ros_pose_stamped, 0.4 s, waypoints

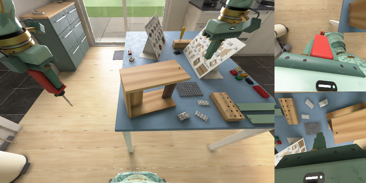R 535 -286 323, 0 0 -100, -23 97 0, 0. L 401 283 307, 1 2 -100, -24 -97 -2, 42. Base. Head 0 50. Camera 160 0 548, 64 0 -77, 0 -100 0
right_pose: {position: {x: 0.5345, y: -0.2860, z: 0.3233}, orientation: {x: 0.116, y: -0.993, z: -0.001, w: 0.001}}
right_gripper: {position: 0.0000}
left_pose: {position: {x: 0.4007, y: 0.2830, z: 0.3072}, orientation: {x: -0.993, y: 0.119, z: -0.003, w: 0.009}}
left_gripper: {position: 0.0418}
base: {forward: 0.0000, left: 0.0000, turn_left: 0.000}
head: {pan: -0.001, tilt: 0.874}

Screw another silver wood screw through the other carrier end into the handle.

right_pose: {position: {x: 0.5175, y: -0.4118, z: 0.3075}, orientation: {x: -0.043, y: -0.999, z: 0.001, w: 0.002}}
left_pose: {position: {x: 0.4010, y: 0.2829, z: 0.3079}, orientation: {x: -0.993, y: 0.119, z: -0.003, w: 0.009}}
left_gripper: {position: 0.0318}
base: {forward: 0.0001, left: -0.0001, turn_left: 0.000}
